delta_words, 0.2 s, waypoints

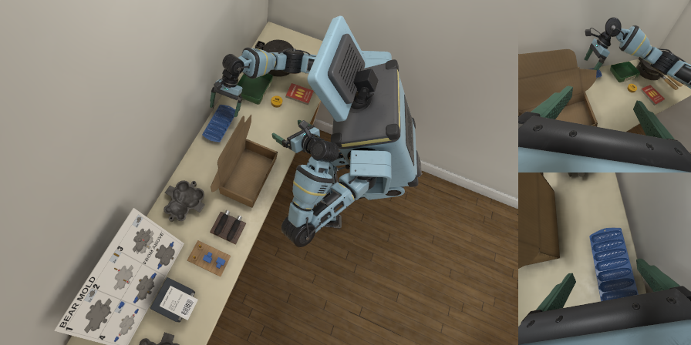R -106 1290 901, -21 85 -48, -92 0 40, 110. L 153 1105 686, -51 50 70, 83 8 55, 110. Base. Camera 1399, 4 91 42, 100 -4 0

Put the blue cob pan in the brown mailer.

R left 1 down 2 tipaway 0 L right 1 away 1 tipaway 0 B500500500
